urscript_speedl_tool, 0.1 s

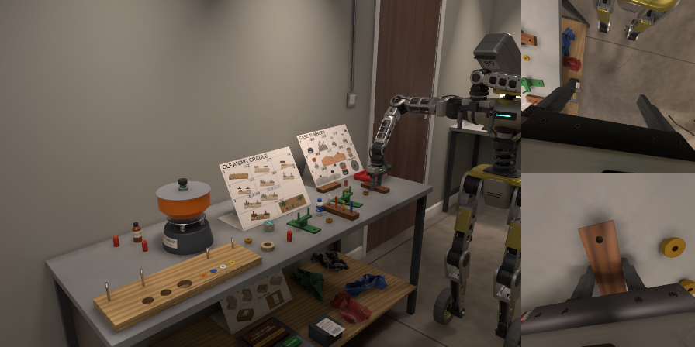R 579 760 2038, 0 100 0, -77 0 -64, 45. L 871 380 1686, 0 100 0, 65 0 -76, 110. Base. Camera 773, -1 31 95, 100 3 0

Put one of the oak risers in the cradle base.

speedl(in_tool([-0.001, 0.000, -0.052, 0.00, 0.00, 0.00]), a=5) # right
rq_move(173) # right
speedl(in_tool([0.000, 0.000, 0.000, 0.00, 0.00, 0.00]), a=5) # left
rq_move(0) # left
set_base([0.000, 0.000, 0.00])
